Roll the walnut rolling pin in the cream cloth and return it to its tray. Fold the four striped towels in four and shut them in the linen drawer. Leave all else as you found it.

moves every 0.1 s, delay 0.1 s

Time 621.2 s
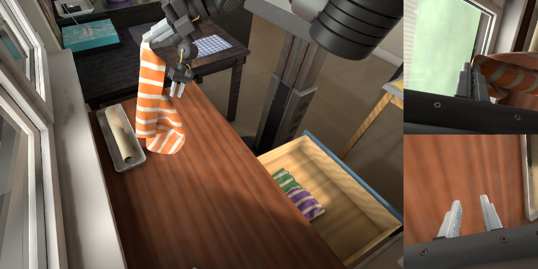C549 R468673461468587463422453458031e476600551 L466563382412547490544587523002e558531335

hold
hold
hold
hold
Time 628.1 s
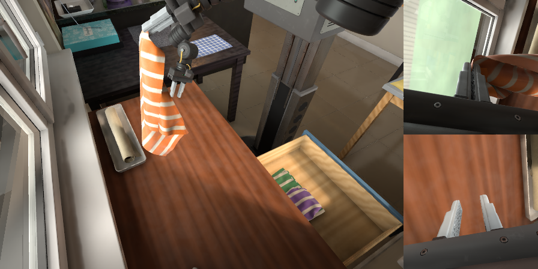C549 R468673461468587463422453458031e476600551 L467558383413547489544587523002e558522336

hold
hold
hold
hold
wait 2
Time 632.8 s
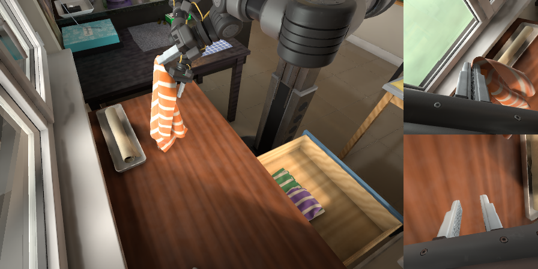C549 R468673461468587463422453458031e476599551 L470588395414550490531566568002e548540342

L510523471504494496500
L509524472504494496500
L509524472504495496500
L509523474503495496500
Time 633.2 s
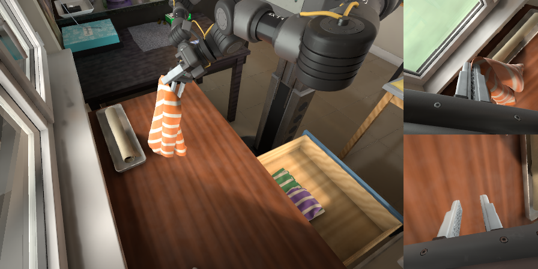C549 R468673461468587463422453458031e476599551 L473597383418556486529561574002e557547335

L508523474503495496500
L508524476501496495500
L508526477500498494500
L509528476499499494500
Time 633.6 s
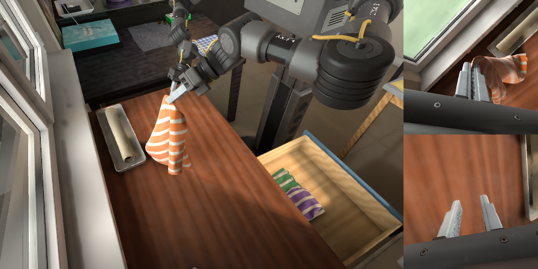C549 R468673461468587463422453458031e476599551 L476607373423561483528557577002e564553331

L509530475499499494500e517510492
L510531472499498494500e516509493
L511532472499498494500e516509493
L511533472499498494500
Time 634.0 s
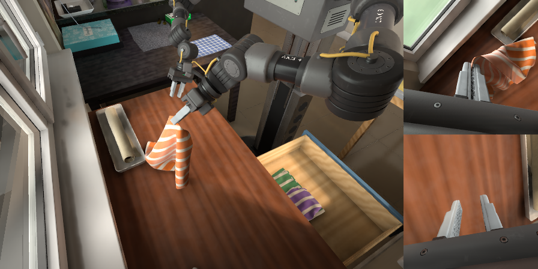C549 R468673461468587463422453458031e476600551 L480619363429567481531556577002e571557328

L510532473499499493500
L510531474500499493500
L510531474500499494500
L510531475499498494500
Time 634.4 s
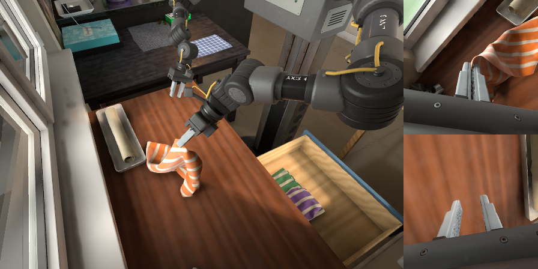C549 R468673461468587463422453458031e476600551 L484632352435573478535553577002e576561326

L509528476499498494500
L508525479499499494500
L507522481499499495500e500503501
L506518485499499496500
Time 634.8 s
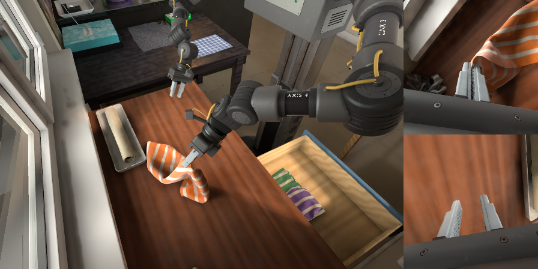C549 R468673461468587463422453458031e476600551 L487643342442578476538551577002e579565326

L505515488499499496500
L504511491499499496500
L503507494500499496500
hold
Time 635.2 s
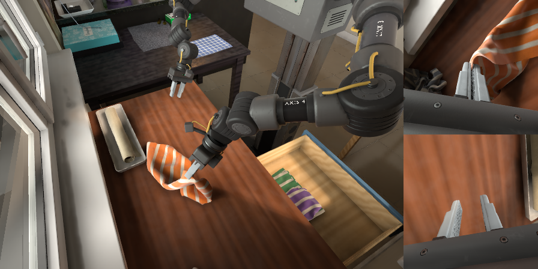C549 R468673461468587463422453458031e476600551 L489649337446581475539550577002e578566327

hold
L500500500
hold
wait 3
L500501498
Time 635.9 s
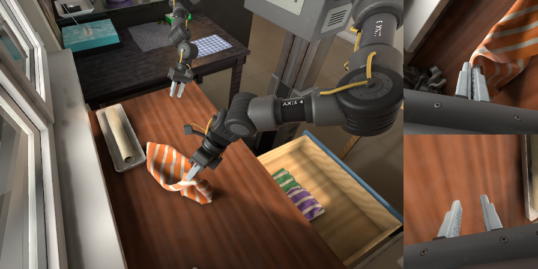C549 R468673461468587463422453458031e476600551 L490651336449582474540549577002e577566327

L499501497
L499502496
hold
hold
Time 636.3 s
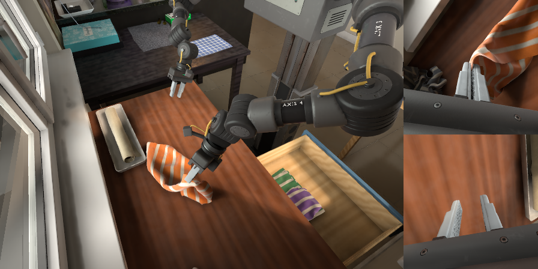C549 R468673461468587463422453458031e476600551 L489651335449582474540549577002e577567327

R500500500
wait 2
R501500496499500498500
R502500491499500497503
R504500483498501495500
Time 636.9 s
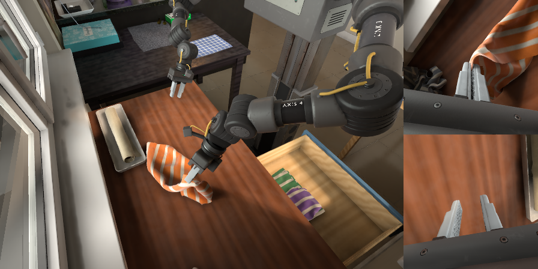C549 R468673461469587463422454458031e476600551 L489651335449582474540549577002e577567327

R506500475498501494505
R508501466498501493500
R509501462498501493500
R510501458497501492500
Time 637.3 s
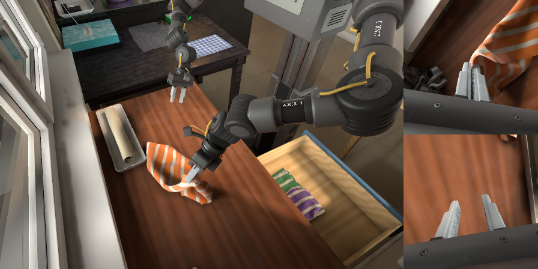C549 R470674449476589460417460461036e476602543 L489651335449582474540549577002e577567327

R510501458497501492504
R510501459497501492500e500504463
R510501461497501492500
R509502462497501493500
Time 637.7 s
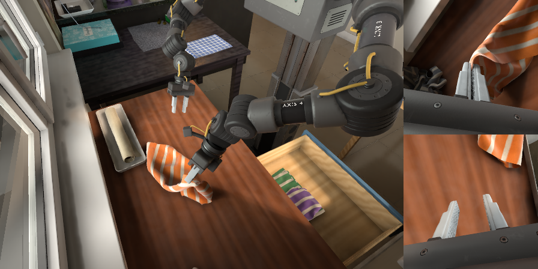C549 R474674432485589457413468464040e476605528 L489651335449582474540549577002e577567327

R509504463498501493500
R509505461498501494500
R510507459497500494500
R511509458497500494500
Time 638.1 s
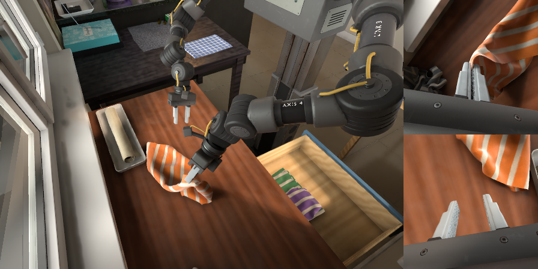C549 R478676417493589454409475466040e478606514 L489651335449582474540549577002e577567327

R510510459498501494500
R509510460498501493500
R508510463497501494500
R508509466497501494500
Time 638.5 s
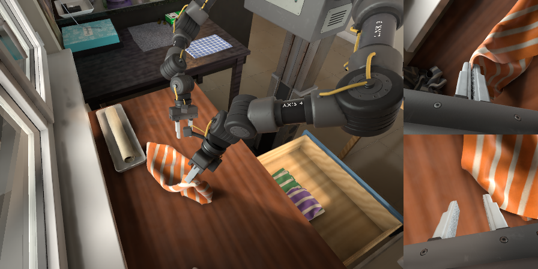C549 R482680400501587452407483467040e483607498 L489651335449582474540549577002e577567327

R507508471498501495503
R505505480498501496500
R503504487498501496500
R502502493
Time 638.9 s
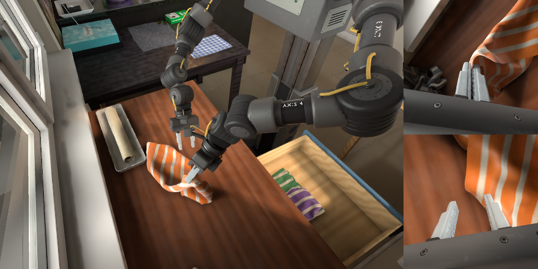C549 R484683390506586449406488469043e488606486 L489651335449582474540549577002e577567327

hold
hold
hold
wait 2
R500504498
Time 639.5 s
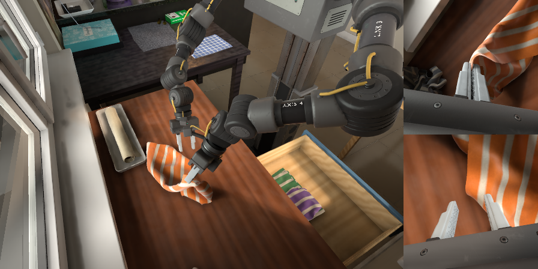C549 R485684388508585448406490469043e489606484 L489651335449582474540549577002e577567327

R500508496
R501513493
R502517490
R502520488
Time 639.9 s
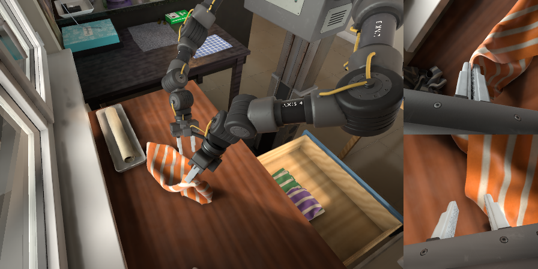C549 R485687387508585448406490469043e491605480 L489651335449582474540549577002e577567327

R502519488
R501516491
R501511494
hold
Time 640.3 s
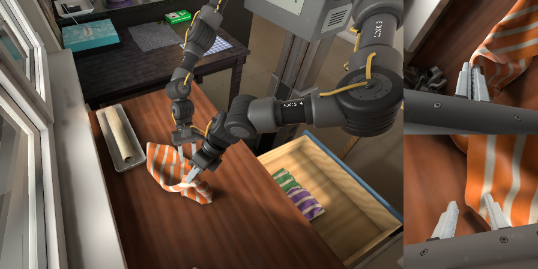C549 R486695382508585448406490469043e499602468 L489651335449582474540549577002e577567327

hold
hold
hold
hold
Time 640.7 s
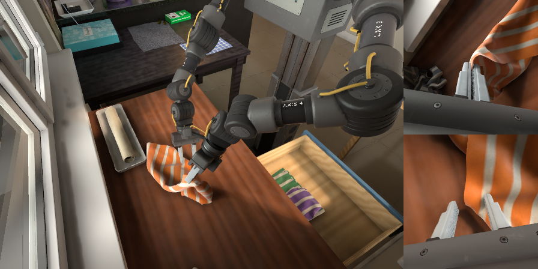C549 R486695382508585448406490469043e502600464 L489651335449582474540549577002e577567327

hold
R500501500
R500501500
R501501499
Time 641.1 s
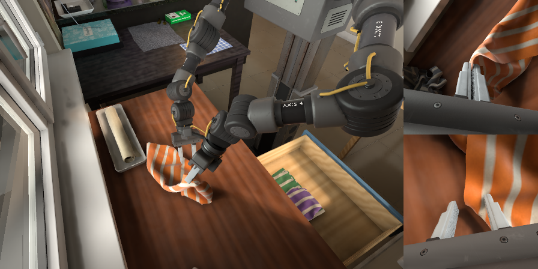C549 R486696382508585448405490469043e502600464 L489651335449582474540549577002e577567327

R501501499
R500502499
R500502499500500500495
R500502499
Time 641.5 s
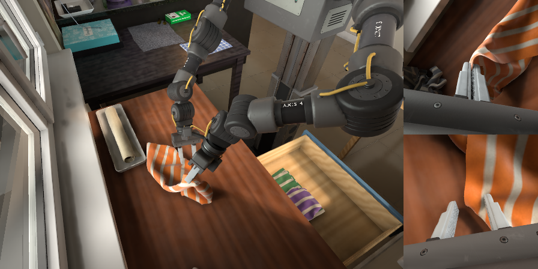C549 R486696381508585448406490469043e504599461 L489651335449582474540549577002e577567327

Re510494492
hold
R500502499501499500495
hold
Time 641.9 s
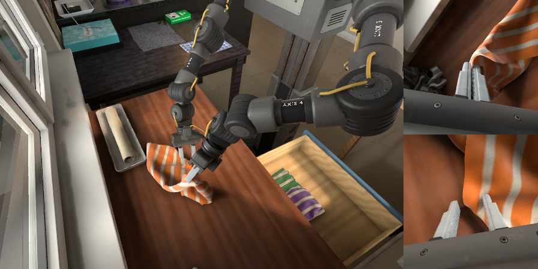C549 R486696381508585448406490469033e506598459 L489651335449582474540549577002e577567327

R500501499500500501496
hold
R500501500500501500495e499500504
Re503499500 L500500500
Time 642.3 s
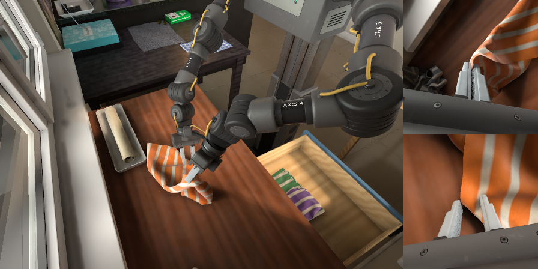C549 R486696381508585449406490468024e506598459 L489651335449582474540549577002e577567327

R500501500500500500496
hold
hold
R500502499
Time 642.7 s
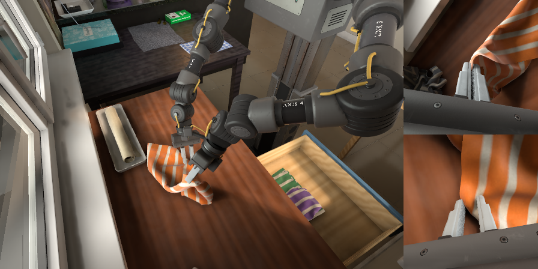C549 R486696381508585449406490469021e507598459 L490651335449582474540549577002e577567327

hold
R500501500500500501500
hold
hold
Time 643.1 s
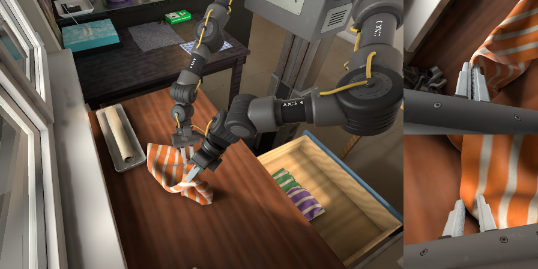C549 R486696381508585449406490469021e508598458 L489651335449582474540549577002e577567327

hold
hold
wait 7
R500502499
hold
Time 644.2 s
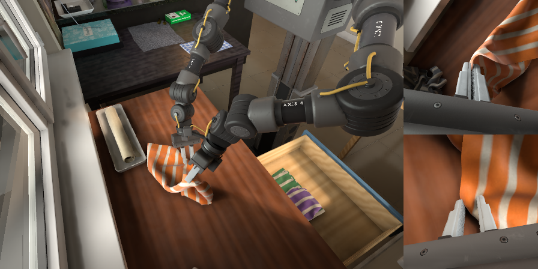C549 R486696381508585449406490469021e507598458 L489651335449582474540549577002e577567327

R500501500500500500497
R500501500500500500490
R500501500500500500490
R500501500500500500509
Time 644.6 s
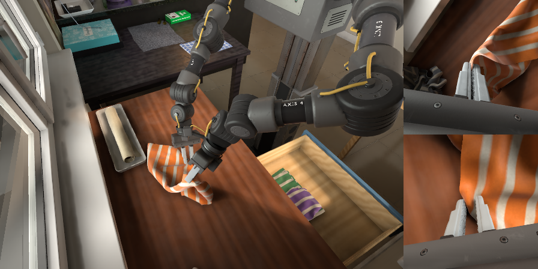C549 R486696381508585449406490469017e507598458 L489651335449582474540549577002e577567327

hold
hold
hold
R501502500500500500496
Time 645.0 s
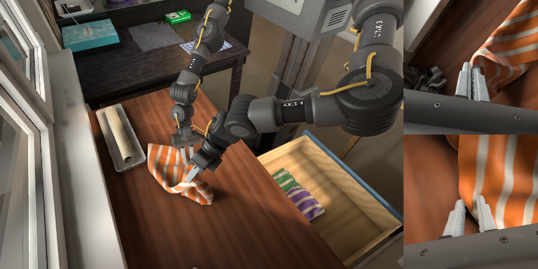C549 R486696381508585448406490469020e508598458 L489651335449582474540549577002e577567327

hold
hold
R499501500e494501504
hold
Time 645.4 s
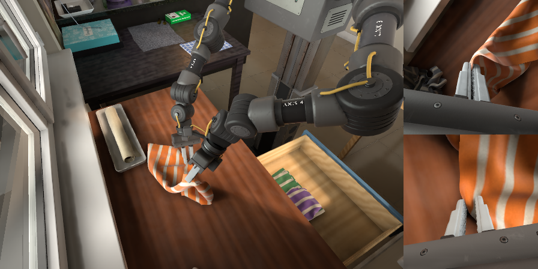C549 R486696381508585448406490469016e508598458 L490651335449582474540549577002e577567327

hold
hold
R500501500500500501495
hold
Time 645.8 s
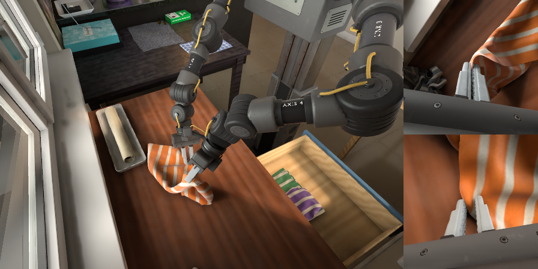C549 R486696381508585448406490469016e506598459 L489651335449582474540549577002e577567327

R500500501500500500494
hold
hold
hold
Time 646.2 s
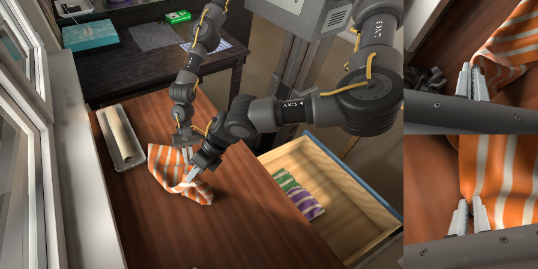C549 R486696381508585448406490469010e504598461 L489651335449582474540549577002e577567327

R500500501500500500497
R500500500500500500505
hold
hold
